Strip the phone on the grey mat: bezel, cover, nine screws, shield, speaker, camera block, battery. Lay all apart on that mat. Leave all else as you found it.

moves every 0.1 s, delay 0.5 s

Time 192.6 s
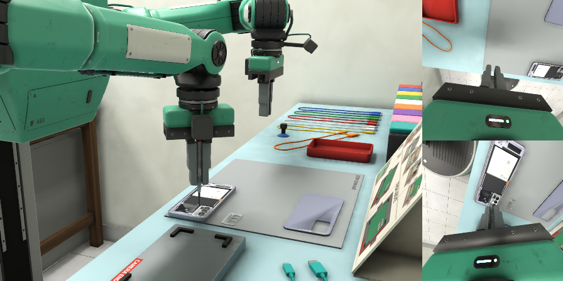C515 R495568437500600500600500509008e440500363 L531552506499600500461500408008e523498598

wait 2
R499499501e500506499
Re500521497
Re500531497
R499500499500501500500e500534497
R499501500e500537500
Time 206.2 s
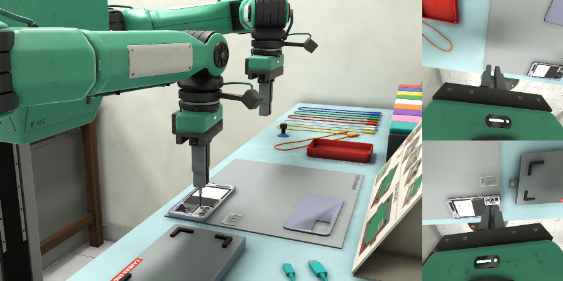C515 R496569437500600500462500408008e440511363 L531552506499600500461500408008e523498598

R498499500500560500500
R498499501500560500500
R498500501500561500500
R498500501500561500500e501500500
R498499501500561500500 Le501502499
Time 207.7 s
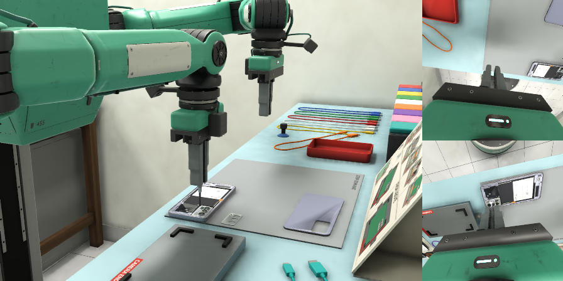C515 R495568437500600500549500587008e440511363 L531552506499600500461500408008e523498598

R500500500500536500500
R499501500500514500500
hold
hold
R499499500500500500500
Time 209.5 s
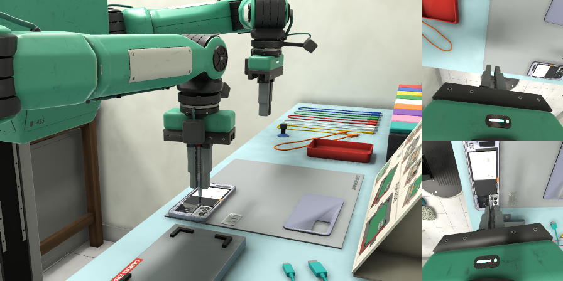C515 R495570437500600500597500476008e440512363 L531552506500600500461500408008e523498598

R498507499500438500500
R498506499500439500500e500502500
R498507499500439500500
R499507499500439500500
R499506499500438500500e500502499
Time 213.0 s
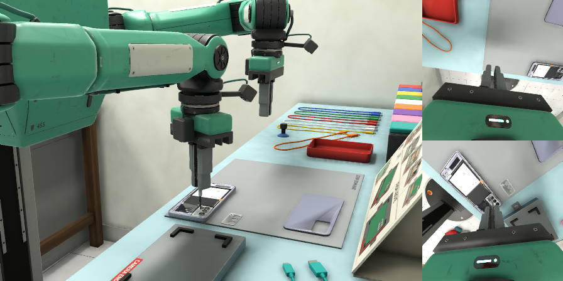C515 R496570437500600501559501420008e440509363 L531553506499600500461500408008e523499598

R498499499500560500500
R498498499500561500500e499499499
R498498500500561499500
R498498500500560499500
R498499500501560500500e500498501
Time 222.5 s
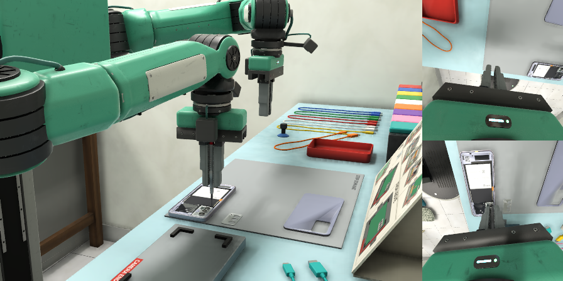C515 R500570441500600500597500476008e445524368 L531552506500600500461500408008e523498598

R497518498499441502500
R496518498499438501500
R497518498499438501500
R497518498499439501500
R497518498499439502500
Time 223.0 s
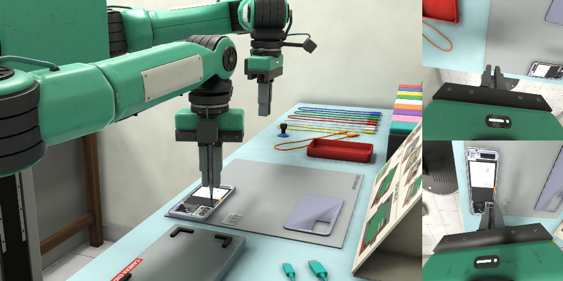C515 R500571441501600500600499496008e444525367 L530552506500600500461500408008e523499597

R497517498499438501500
R497516498499438501500
R498514498499438501500
R498512498499438502500
R499510498499438501500
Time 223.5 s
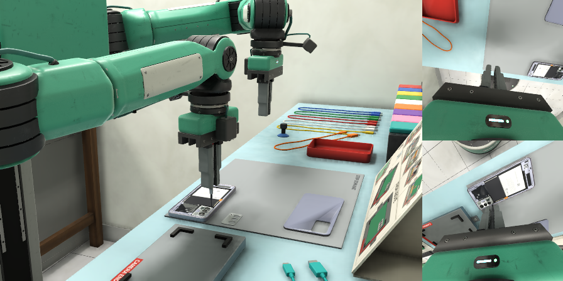C515 R500571441501600500551499586008e444523367 L530552506500600500461500408008e523499597

R499508498500439501500e501497501
R499506499500439501500
R499506499499438500500
R499506499499438500500
R500506499500439500500
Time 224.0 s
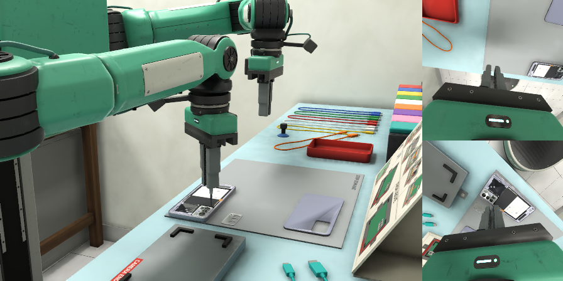C515 R500571440500600500447500585008e444521366 L531552506500600500461500408008e523499597

R500506500500439500500
R500506500499438500500
R499506500499438500500
R499506500499439500500e502498502
R499506500500439500500e502497502
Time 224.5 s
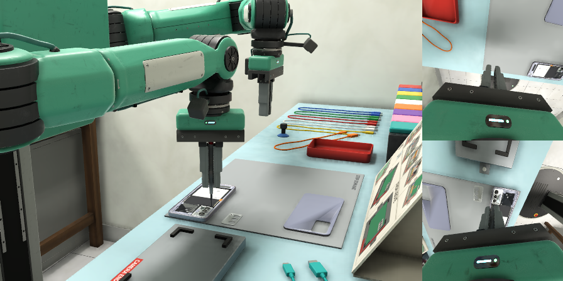C515 R500571440500600500400500492008e444518366 L531552506500600500461500408008e523499598

R499506501500439500500
R499506501499438500500
R499506501499438500500
R498506501499443500500
R498506500500463500500
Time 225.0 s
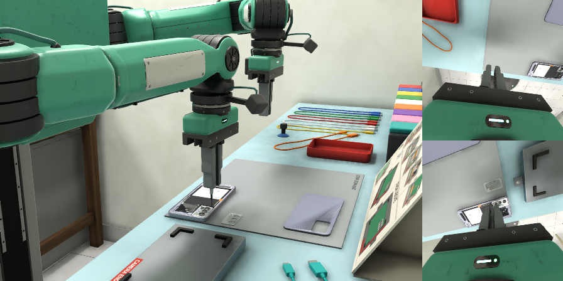C515 R500571440501600500461500408008e444517366 L531552506500600500461500408008e523498598

hold
R499506500500497501500
hold
hold
R499500500
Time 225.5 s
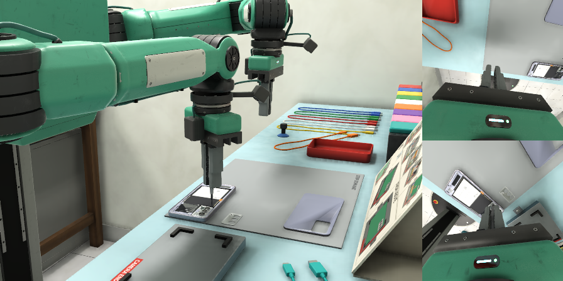C515 R500571441501600500559499419008e445516366 L531552506500600500461500408008e523499598

R499495500500504500500
R499495500500524500500
R499495500500546500500
R499497499500557500500e501499501
R499498499501560500500
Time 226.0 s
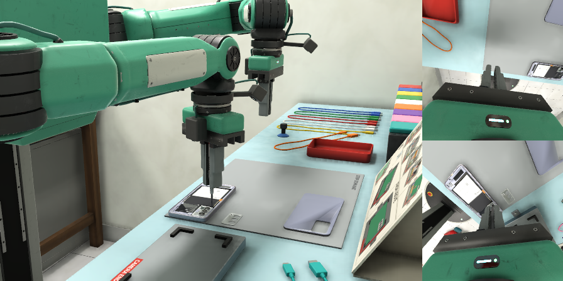C515 R501571441500600500563500423008e445516367 L531552506500600500461500408008e523499598

R499498499501561500500
R499499499500561500500
R499498499500560500500
R498498500500560500500e501499501
R498499500500561500500
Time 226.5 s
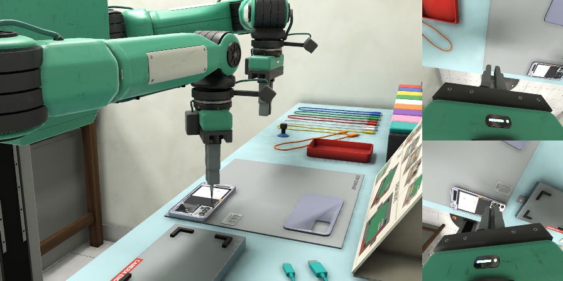C515 R501569441500600500504500400008e445515367 L531552506500600500461500408008e523498598

R498499500500561500500
R498499500500560499500
R498499500500560499500
R498499500500561500500e501500501
R498499501500561500500
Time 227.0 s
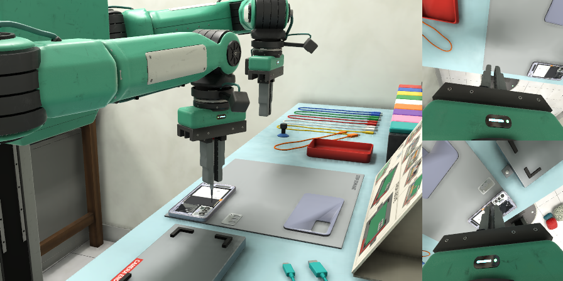C515 R500569440500600500413500450008e445515366 L531552506499600500461500408008e523499598

R499499501500560500500
R498500501500560500500
R499500501501561500500
R499500501500561500500e502501502
R499499501500561500500
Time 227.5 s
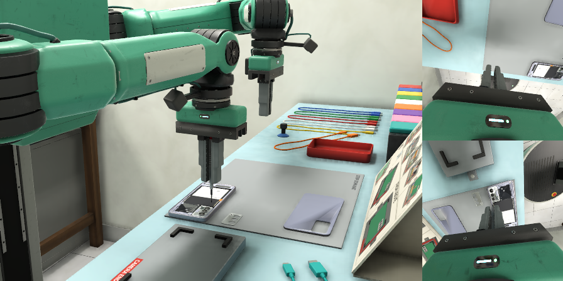C515 R500568440500600500410500544008e445516366 L531552506499600500461500408008e523499598

R499499501500560500500
R499499501500560500500
R500499501500561500500
R500499501500561500500e501499500
R500500500500561500500
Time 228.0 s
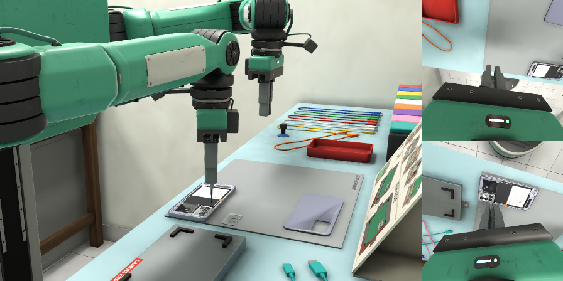C515 R500568441499600500508500600008e445517366 L531552506499600500461500408008e523498598

R500499500500561500500
R500498500500557500500
R499499500500536500500
R499500500500514500500
R499500500
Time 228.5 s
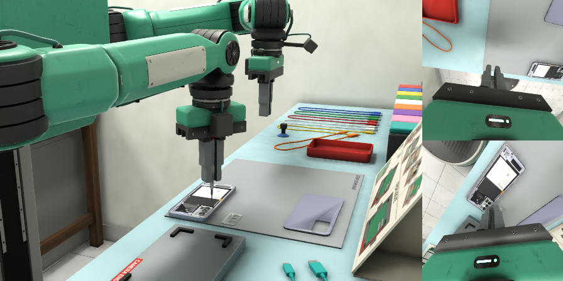C515 R500569441500600500592500539008e445518367 L531553506500600500461500408008e523499598

hold
R499499500500500500500
hold
hold
R499502499
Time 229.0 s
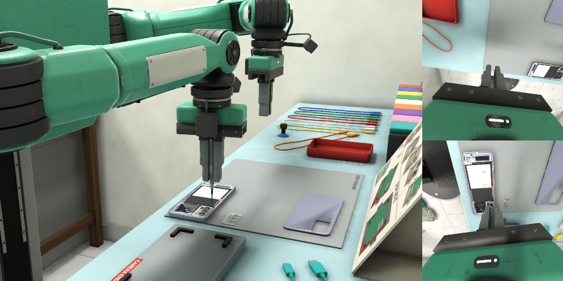C515 R500568441500600500597500475008e445518367 L531552506500600500461500408008e523499598

R499504499
R498506499
R499505500
R499505500
R499505500500496500500
R498506500500476500500
R498506500500454500500
R498506500500442500500
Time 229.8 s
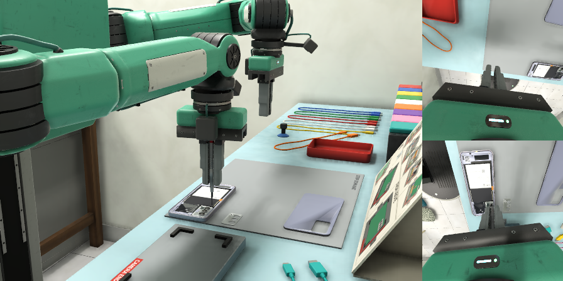C515 R500570441500600500597500475008e445519367 L531552506499600500461500408008e523499598

R498506499500439500500e499499500
R498506499500438500500
R498506499500439500500
R498506499499439500500
R498506499499438500500
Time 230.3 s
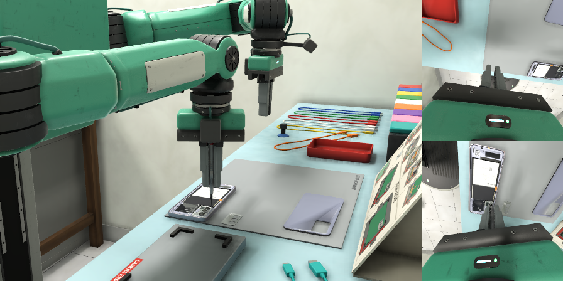C515 R500571441500600500600500507008e445519367 L531552506500600500461500408008e523499598

R498506499499438501500
R498506499500439501500
R498506499500439500500
R498506499500438500500e501498501
R499506499499438500500
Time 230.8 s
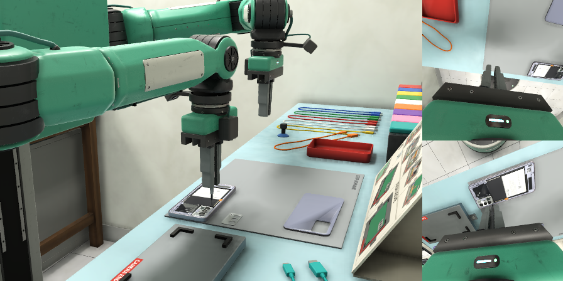C515 R500571441500600500541500591008e444518366 L531553506499600500461500408008e523498598

R499506499499439501500
R499506499499439501500
R499506499500439500500
R499506499500438500500
R499506500499438500500
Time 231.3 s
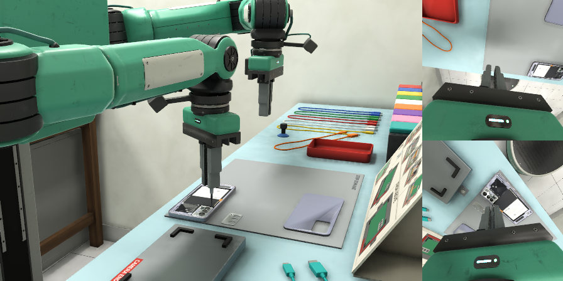C515 R500571440501600500438500578008e444516366 L531552506500600500461500408008e523498598

R499506500499439500500e501498500
R499506500499439500500 Le500501499
R499506500499438501500
R499506500499438500500
R499506500500439500500
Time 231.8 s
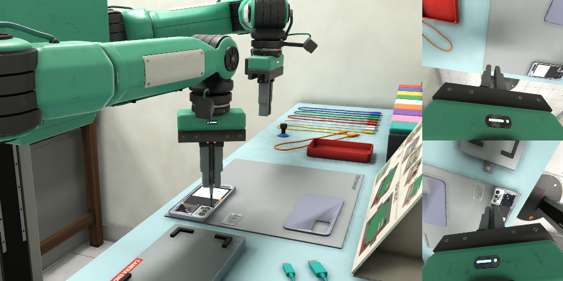C515 R500571440500600501402501481008e444516366 L531552506500600500461500408008e523499598

R499506500500439500500
R499506500499438500500
R498506500499442500500
R498506500499463500500
R499506500500485500500
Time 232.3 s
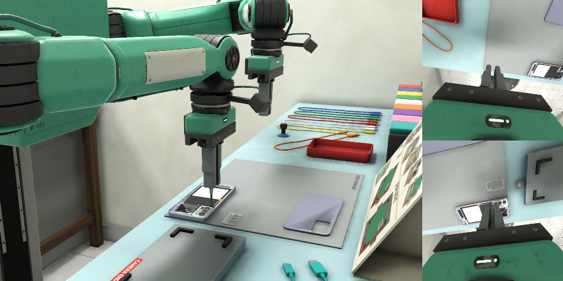C515 R500571440501600500471500404008e445514366 L531552506500600500461500408008e523499598

hold
hold
R499500500
R499495500500504500500
R499494500500524500500e502495502
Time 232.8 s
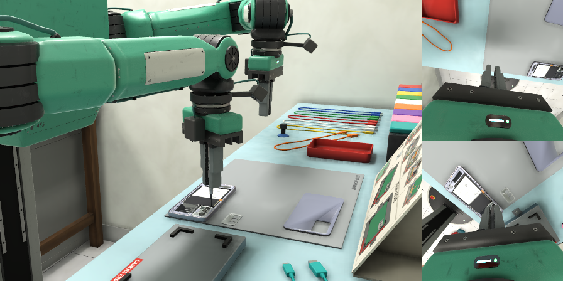C515 R500571441501600500559500419008e445514366 L531552506500600500461500408008e523499598

R499495500500546500500e502496502
R499497500500558500500e502497501
R499499500500560500500
R499498500500560500500
R499498500501560500500
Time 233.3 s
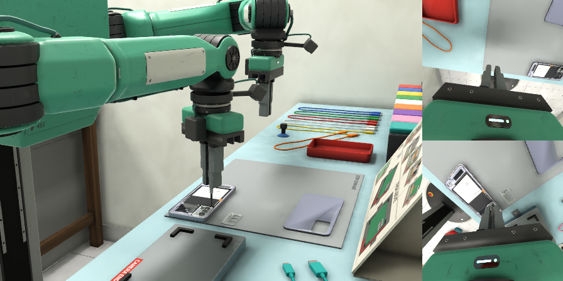C515 R500570441500600500562500421008e445514366 L531553506499600500461500408008e523499598

R498499500501560500500
R498499499501561500500
R498498500500561500500e500497499
R499498500500561500500
R499498501500560500500
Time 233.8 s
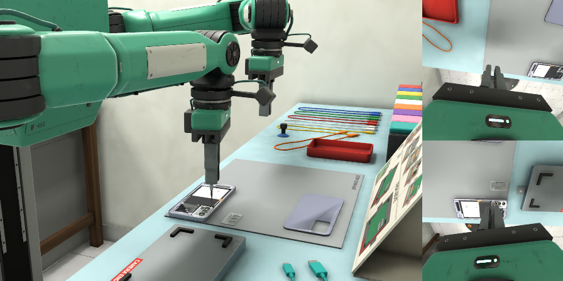C515 R500569440500600500482500402008e445512366 L531552506499600500461500408008e523498598

R498500500500560500500
R498500500500560500500
R498499500500561500500
R499499501500561500500
R499499501500561500500e501498500
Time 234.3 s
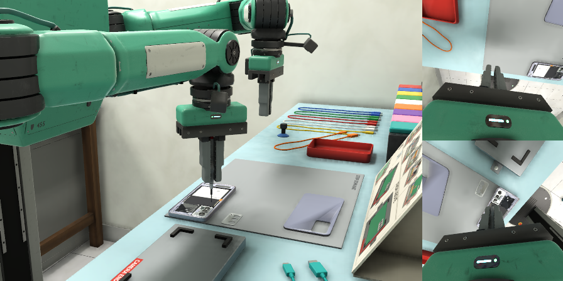C515 R500568440500600500405500470008e445512366 L531552506499600500461500408008e523498598

R499499501500560499500
R499499500500560499500
R499499501500561500500
R499499501500561500500
R500499501500561500500
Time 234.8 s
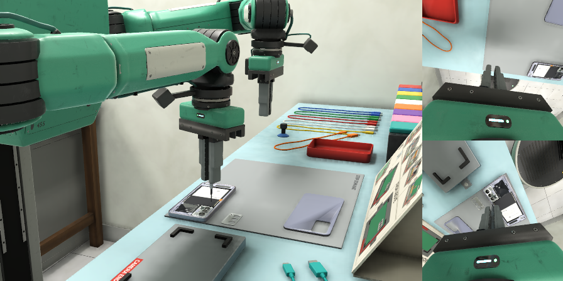C515 R500568440499600500437500578008e445513366 L531552506499600500461500408008e523498598

R500500500501560500500
R500500500501560500500e500500500
R499499500500561500500
R499499500500561500500
R499499500500557500500
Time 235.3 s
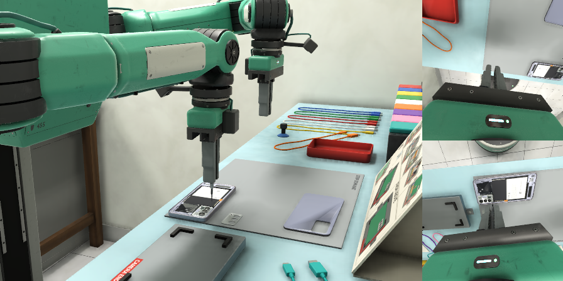C515 R500568441500600500540500592008e445513366 L531552506499600500461500408008e523499598

R500499500500536500500
R499499500500514500500
R499500500
hold
R499499500500500500500
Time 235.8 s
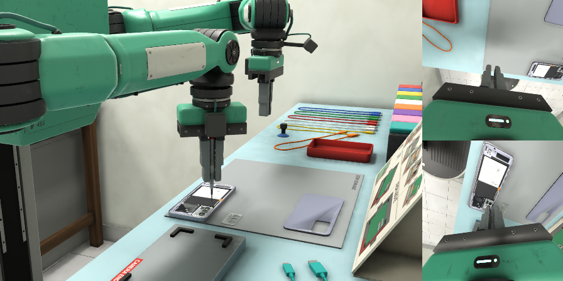C515 R500568441500600500600500508008e445514366 L531552506499600500461500408008e523498598

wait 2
R499502500
R499505500
R499506500
R499505500
R498505500
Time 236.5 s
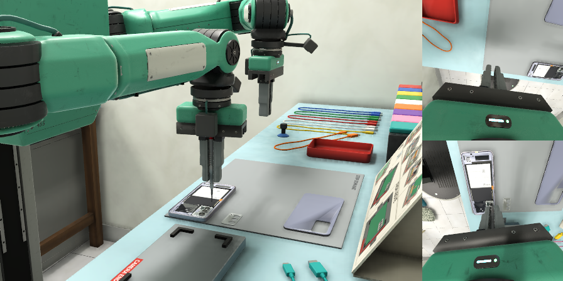C515 R500568441500600500597500475008e445514366 L531552506499600500461500408008e523498598

R498505500500497500500
R498506500500476500500
R498506500500454501500e501500501
R498506500500442501500e501499501
R498506500500439501500
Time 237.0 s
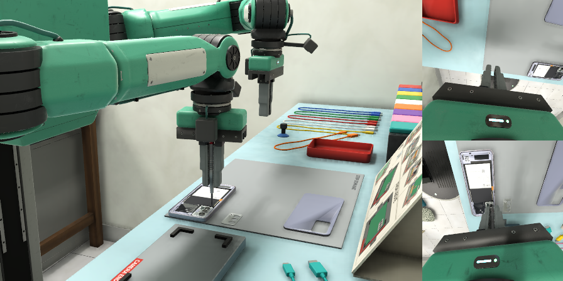C515 R500570441500600500597500475008e445515366 L531552506499600500461500408008e523498598

R497506499500438500500
R497506499500438500500
R498506499500439500500
R498506499500439500500
R498506499500439500500e500499500
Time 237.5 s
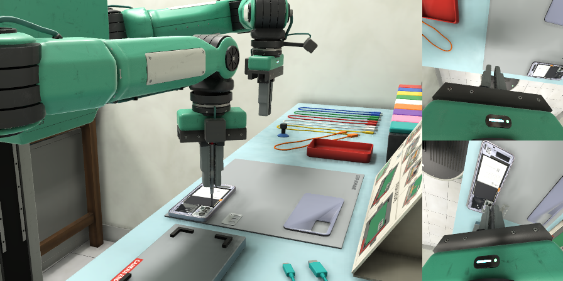C515 R500571441500600500598500517008e445514366 L531552506500600500461500408008e523498598

R498506499499438500500
R499506499499438500500
R499506499499439501500
R499506499500439501500
R499506499500438500500
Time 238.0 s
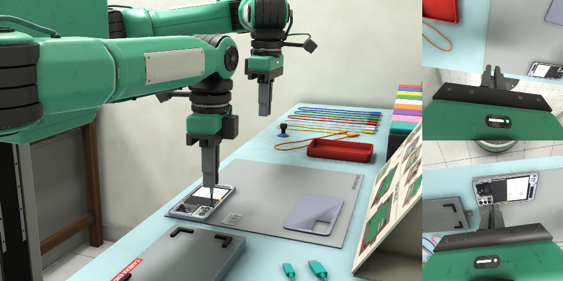C515 R500571441500600500520500598008e445514366 L531552506500600500461500408008e523498598

R499506499500438500500e500500500
R499506500500439500500
R499506500500439500500
R499506500500439500500
R499506500499438500500
